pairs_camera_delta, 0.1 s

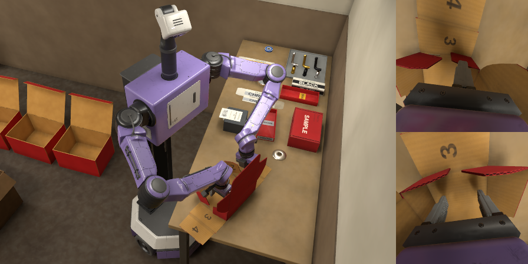R 98 297 1624, 1 64 77, -76 -49 42, 70. L 236 193 1671, 15 78 61, 75 31 -58, 0. Base. Camera 1440, 2 -67 -74

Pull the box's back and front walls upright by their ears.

R: position x=-38 y=-30 z=-48 rotation rx=-2.2 ry=-1.2 rz=+1.3 | L: position x=+2 y=+6 z=+6 rotation rx=+0.0 ry=-0.3 rz=-0.1 | base forward=+0 left=+0 turn_left=+0.0
